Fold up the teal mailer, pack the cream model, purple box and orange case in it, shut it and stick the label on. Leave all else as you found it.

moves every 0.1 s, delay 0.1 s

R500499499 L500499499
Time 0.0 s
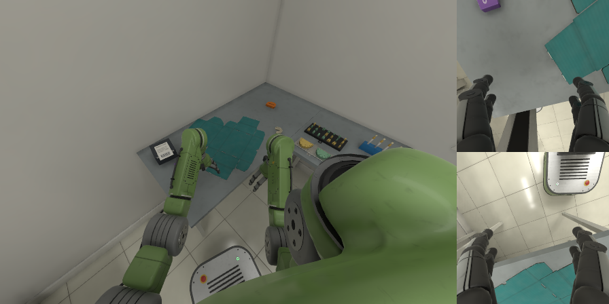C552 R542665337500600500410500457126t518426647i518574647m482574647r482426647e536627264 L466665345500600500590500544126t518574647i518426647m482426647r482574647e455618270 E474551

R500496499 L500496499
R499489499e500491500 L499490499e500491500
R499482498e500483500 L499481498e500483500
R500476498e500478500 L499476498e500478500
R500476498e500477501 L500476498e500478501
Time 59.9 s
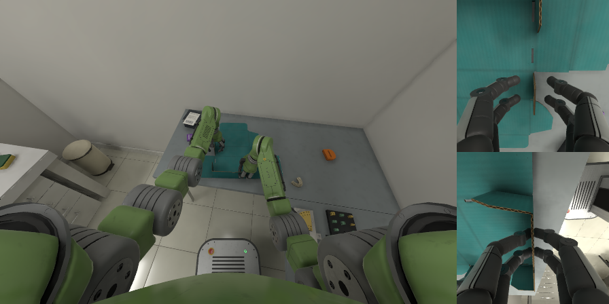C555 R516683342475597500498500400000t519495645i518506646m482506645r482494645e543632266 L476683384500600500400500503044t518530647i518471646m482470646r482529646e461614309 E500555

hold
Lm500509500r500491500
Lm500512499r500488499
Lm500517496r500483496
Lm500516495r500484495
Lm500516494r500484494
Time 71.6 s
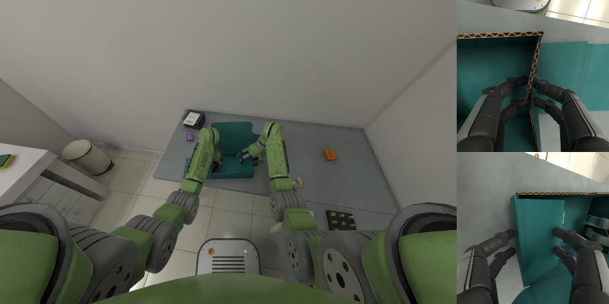C555 R524683360470595499405470497060t518464647i518539647m482544647r482461647e546631284 L475692359500600500400500503000t518500643i518486646m482493640r482507640e458635284 E500555

R500502499500500497500m500492499
Rt500502500i500496500m500499499r500503500
Rt500506499i500491498m500495499r500509498
Ri500491499r500509499
R500502499500500497500t500507499i500489499m500494500r500509499
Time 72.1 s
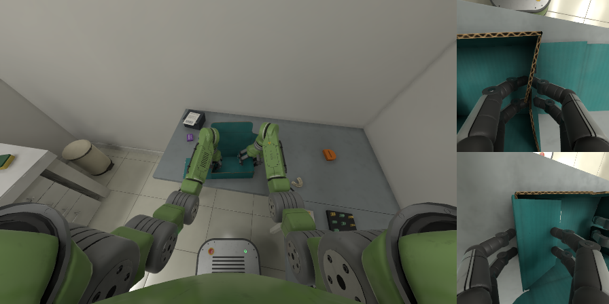C555 R524684360474597499403474497054t518466646i518536646m482539646r482466646e545631284 L475692359500600500400500503000t518500643i518486646m482493640r482507640e458635284 E500555

R500503500500500495500i500491499
R501503499500500494500m500497500
R501503499501500494500
R501504499501500494500
R501504499500499494500
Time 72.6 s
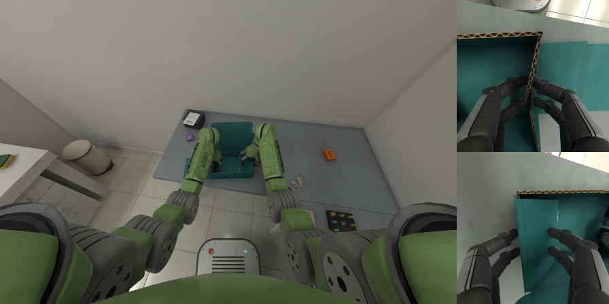C555 R525686360483598500402483498045t518471646i518532646m482534646r482471646e543631284 L475692359500600500400500503000t518500643i518486646m482493640r482507640e458635284 E500555

R502504499500499494500r500502500
R502503500500500494500
R503503499500500494500t500506500i500491499m500495499r500507499
R503503499501500494500
R502503499501500494500t500505500i500492499m500495499r500506499
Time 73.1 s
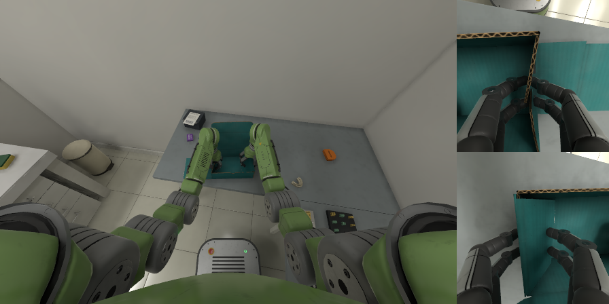C555 R527687360493600499400493497038t518474645i518528645m482532646r482475646e541630284 L475692359500600500400500503000t518500643i518486646m482493640r482507640e458635284 E500555

R502503499500500494500t500504500i500492499m500496500r500505499
R503502499t500506499i500489498m500494499r500507499
R503502499t500506499i500488498m500493499r500508499
R504502499t500507498i500486497m500492498r500509498
R503501499t500507499i500486497m500492499r500510498
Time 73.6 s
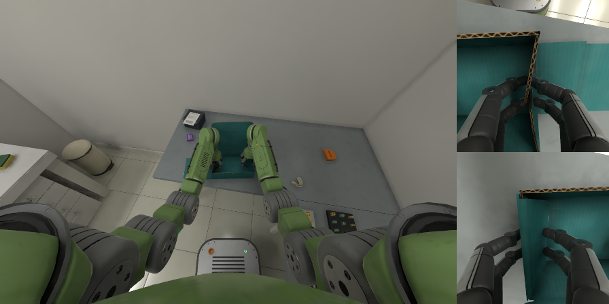C555 R528689360499600500400499497025t518481645i518522645m482524645r482482645e540630284 L475692359500600500400500503000t518500643i518486646m482493640r482507640e458635284 E500555

R503501499t500508498i500486496m500492498r500510497
R503501499t500507498i500485495m500492498r500510497
R504502499t500507498i500483495m500491498r500511497
R504502499t500508497i500482493m500490497r500511496
R504502499t500508497i500481493m500489497r500512496
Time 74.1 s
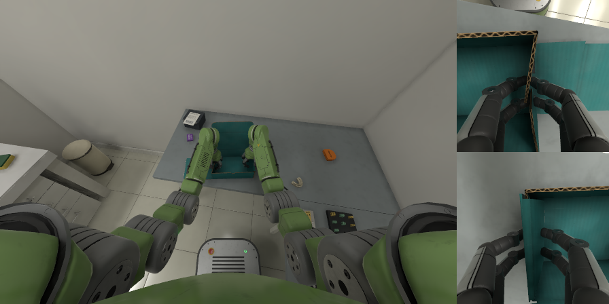C555 R530689360499600500400499497018t518485645i518519645m482520644r482486644e541631284 L476692359500600500400500503000t518500643i518486646m482493640r482507639e458635284 E500555

Rt500509497i500480492m500487496r500513495
Rt500510496i500479491m500486495r500514494
R502502499i500477491m500485495r500515494
Rt500511495i500476490m500484494r500516493
Rt500512495i500475489m500483493r500517493
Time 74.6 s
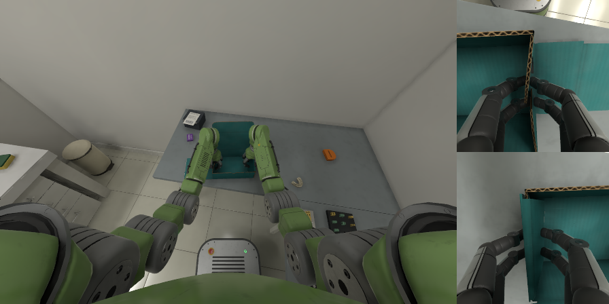C555 R530689361499600500400499497017t518486644i518519645m482519644r482486644e541631284 L476692359500600500400500503000t518500643i518486646m482493640r482507639e458635284 E500555

Rt500513494i500474488m500482492r500519492
Rt500514494i500473488m500481492
Ri500472487m500480492r500520491
Rt500514493m500481492r500521490
Rt500514493r500521490
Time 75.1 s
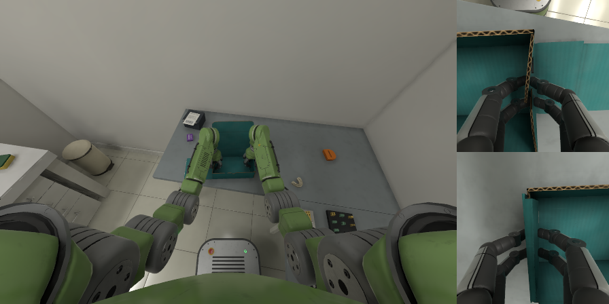C555 R531690360499600500400499498004t518490643i518510643m482511641r482491642e541631284 L475692359500600500400500503000t518500643i518486646m482493640r482507639e458635284 E500555

Rt500516493i500476488m500483492r500523489
Ri500475487m500482492 Lt500501500i500508497m500509496r500491496
Rt500517492i500474486m500481491r500524488 L499499499t500501500i500502500m500502500r500498500
Rt500518491i500472485m500479490r500525487 L499498499i500499500m500499500r500501500
Rt500518490i500471483m500478488r500526485 L499498499t500499499i500498500m500499500r500501500
L500497499t500500499i500497500m500498500r500502500
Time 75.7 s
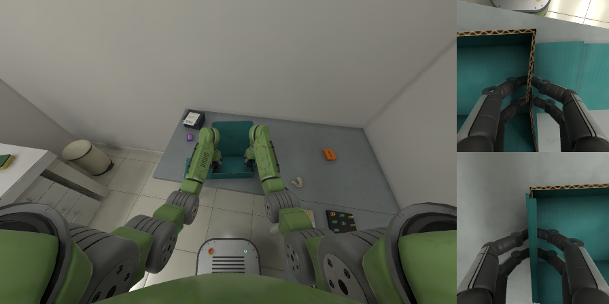C555 R531689360500600500400500498003t518491643i518510643m482511642r482492643e541631284 L475692359500600500400500503001t518502644i518486647m482492641r482508640e457635284 E500555

Rt500520489i500469481m500476487r500528484 L500496500t500502500i500497500m500498500r500502500
Ri500468480m500475486r500529483 L500495500t500513502i500493500m500489503r500511503
Rt500521488i500468479m500474485r500529482 L500495500t500522503i500488500m500481505r500520505
L499490499500499500500t500525502i500484500m500475505r500525505
Rt500522487i500467478m500473484r500530481 L497477499500497500500t500524501i500482500m500474503r500526504
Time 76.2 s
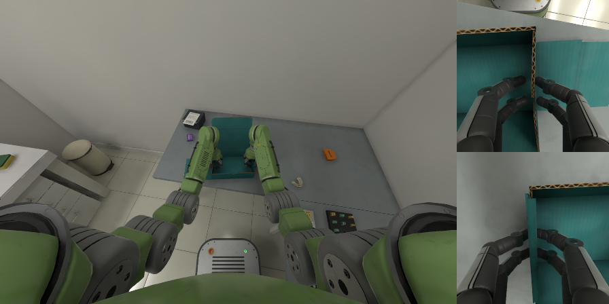C555 R531689360499600500400499497003t518491643i518510643m482511642r482492643e541631284 L475690359500600500400500503019t518514645i518478647m482482643r482518643e458634284 E500555

L494465499500496500500t500521501i500481500m500476502r500524502
L492460500500496500500t500520501i500481500m500478501r500522501
L484465500500497500500t500519500i500481500m500479500r500521500
L470478499499498500500t500518499i500481499m500480499r500520499
L458490498499499500500t500518499i500481499m500481499r500519499
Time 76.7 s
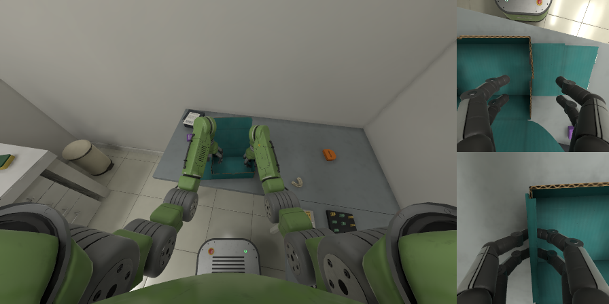C555 R531689360499600500400499497003t518491643i518510643m482511642r482492643e541631284 L471674359500600501400500497081t518548647i518451647m482447647r482554647e456631286 E500555

L452497497t500518500i500481500m500486500r500514500
L450499497t500514500m500492500r500508500
R500500499500500502500 L449501497500500502500i500493500
R501500499500500504500 L447502498t500503500
R503500499500500505500 L446502497500500503500
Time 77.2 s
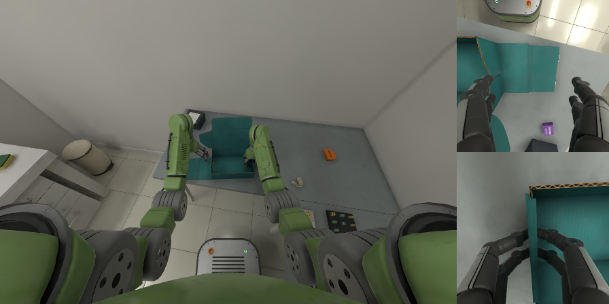C555 R531689360499600500400499497003t518491643i518510643m482511642r482492643e541631284 L447672358500600500400500496126t518573647i518426647m482426647r482574647e448631284 E500555

R503500499500500505500 L447502497
R503500499500500505500 L447502497500500503500
R502500499500500505500r500529482 L449505497500500503500
R503500499500500505500 L453512498500500503500
R503500499500500505500 L464522498500500503500
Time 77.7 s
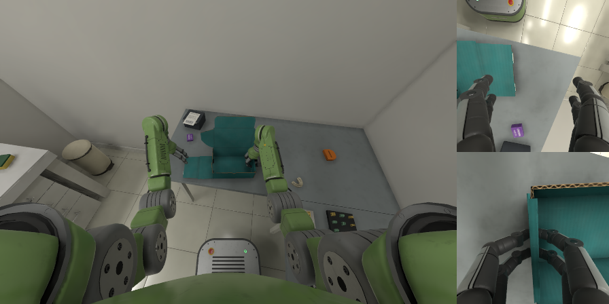C555 R531689360490599500401490497003t518492643i518510643m482511642r482492643e544631284 L419674357497600500400497496126t518574647i518426647m482426647r482574647e438631284 E500555

R503500500500500505500 L482533499500500504500
R502500500500500505500 L501535499
R503500499500500505500 L520524500501500500500
R503499499500500505500 L528510500501500495500
L523498499501500489500
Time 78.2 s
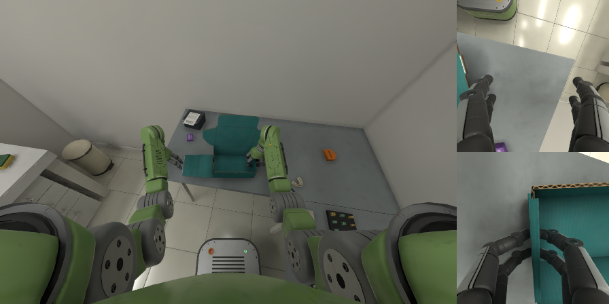C555 R532689360482598499402482497003t518492643i518510643m482511642r482492643e546631284 L412688357494600499400493497126t518574647i518426647m482426647r482574647e437634283 E500555

R500499499500500499500 L517490499501500484500
R497500499500499495500 L517484500501499483500
R495500499500499492500 L519481500501500486500
R495500499500500491500 L522480500500500491500m500498500
R496500498501500490500 L523479500500500495500m500498499
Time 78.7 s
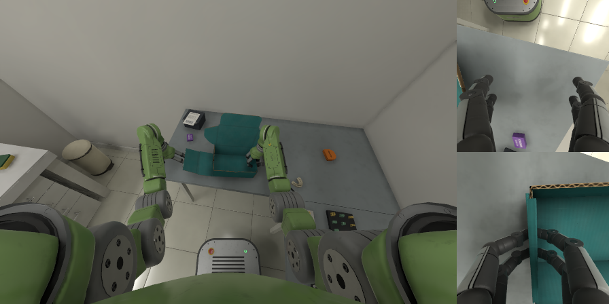C555 R532689361485599499401485497003t518492643i518510643m482511642r482492643e545631284 L423683357517598501402517496126t518574647i518426647m482427647r482574647e435633284 E500555

R496500499501500490500 L523478500500500499500
R497500499500499492500 L524479500500500501500
L528481500499500503500
R499500499500500498500 L532483500499500504500m500499500
L534487500500500504500
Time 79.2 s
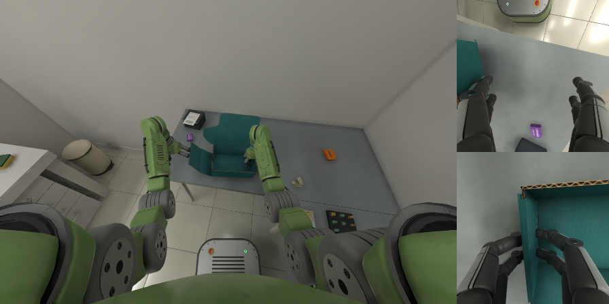C555 R531689361499600500400499497003t518491644i518510643m482510641r482491644e541631284 L436673358519598501402519496126t518574647i518426647m482427647r482574647e439631284 E500555

L534490500500500503500
Ri500468480m500475486 L533493500500500502500m500499499
L528496500
L516498500500501501500
Li500499499
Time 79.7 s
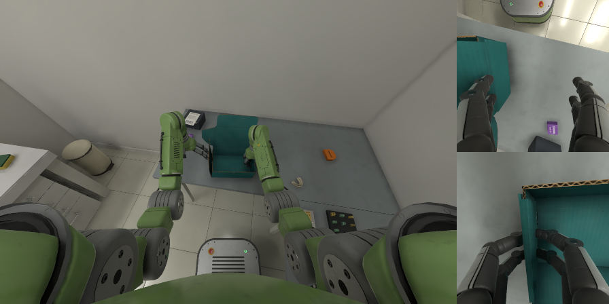C555 R530689361500600500400500497003t518491644i518510643m482510641r482492644e541631284 L452668359514599501401514496126t518574647i518427647m482427647r482574647e446630285 E500555

L500499499500500500500
hold
hold
Li500499500m500498500
L497502498500500499500
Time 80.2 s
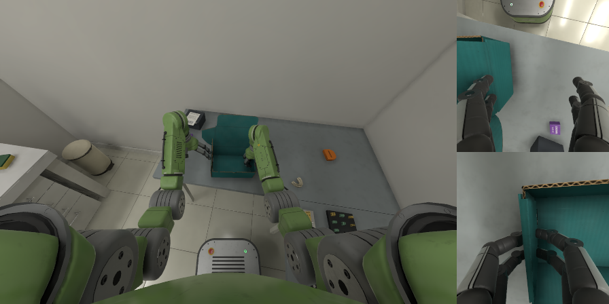C555 R531689360500600500400500497003t518491644i518510643m482510641r482492644e541631284 L453668359514599501401514496126t518574647i518426646m482427647r482574647e447630285 E500555

L488509497500499498500m500498499
L480515496500499497500m500498499
L474517496500499497500
R500501499500500499500 L471515497500500497500
R499501499500500496500 L469511498500500497500
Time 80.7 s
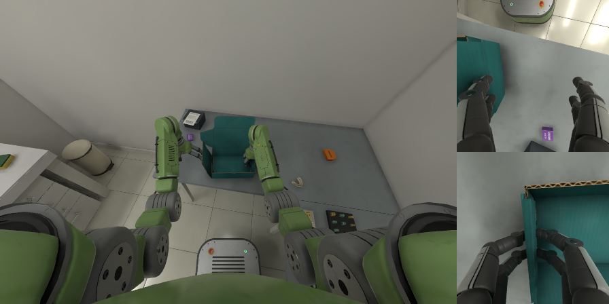C555 R531689361500600500400500497003t518491644i518510643m482511642r482492644e541631284 L445674357518598501402518495126t518574647i518426647m482426646r482574647e444632283 E500555

R498501499501500493500 L469506498501500498500
R497501499501500492500 L468503497m500501500
R497501498500500492500 L472500497
R497501498500500492500 L485499499
R498502499500500493500t500523486r500530481 L499497500
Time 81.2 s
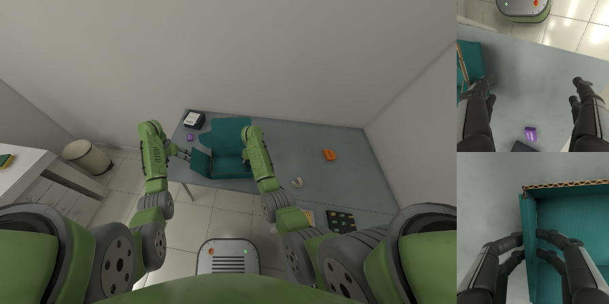C555 R530689360514599501401514497003t518491644i518510643m482510641r482492644e538630285 L429677357521598501402521495126t518574647i518426647m482426646r482574647e437632283 E500555

R499502499 L510492500
L519487500500500501500
Rt500524485i500469481r500531480 L527485500500500503500
L532485500499500504500
L534486501499500503500m500499500
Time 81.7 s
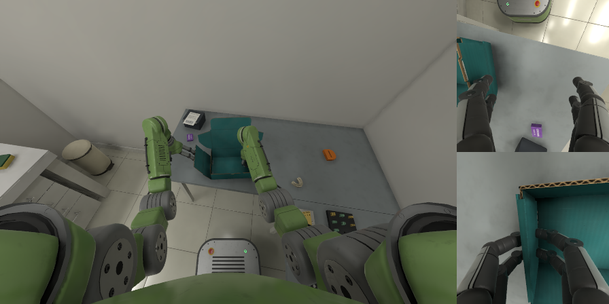C555 R529689361517599501402517497003t518491644i518509643m482510641r482492644e537630285 L437672357518598501402518495126t518574647i518426647m482427647r482574647e439632283 E500555

L533489501500500503500
L533493501500500502500
L528496500500500501500
L515498500
hold
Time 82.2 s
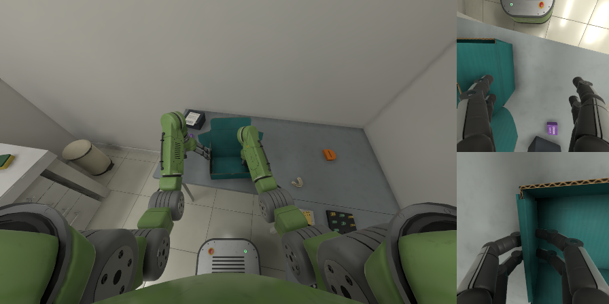C555 R529689361517599501402517497003t518491644i518509643m482510641r482492644e536630285 L453668358514599501401514495126t518574647i518427647m482427647r482574647e446631284 E500555

L500499499
hold
hold
L509502498500500495500t500496500i500504500m500504500r500495500
L518504498500500491500t500490500i500509500m500510500r500490500
L524507498501500488500t500488500i500510500m500511500r500489500
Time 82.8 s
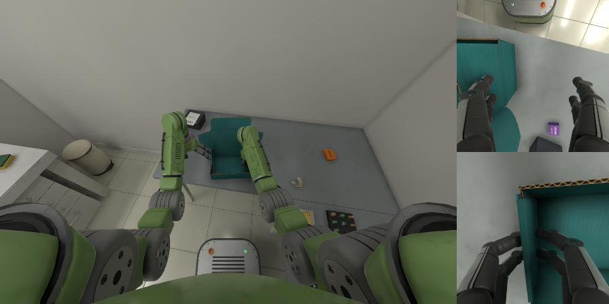C555 R529689361517599501402517497003t518491644i518509643m482510641r482492644e537630285 L454668358517599501402517495126t518573647i518428647m482428647r482573647e447631284 E500555

L526511499501500488500t500490500i500509499m500510499r500489500
L526513500501500489500t500493500i500509499m500509499r500489500
L525514500500500490500t500495500i500509499m500510499r500489500
Ri500469482m500476487 L521514500500500492500t500495499i500510499m500511499r500489499
L517512500501500494500t500494500i500511500m500512500r500489500
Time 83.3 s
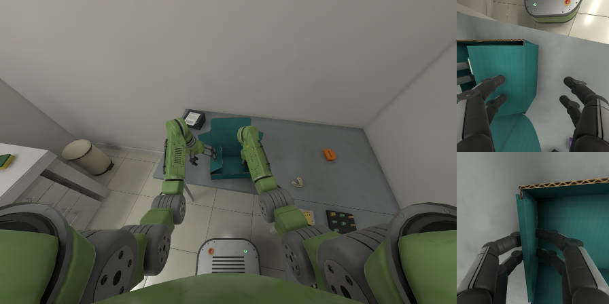C555 R529689361517599501402517497003t518491644i518509643m482510641r482492644e537630285 L467674358536593502407536495094t518558647i518448647m482447647r482555647e447635282 E500555

L513508500t500492500i500512500m500513500r500489500
L510503500t500491500i500505500m500506500r500488500
L508500500t500491500i500505500m500505500r500495500
L507499499t500491500i500504500m500504500r500495500
L506499499t500491500r500496500
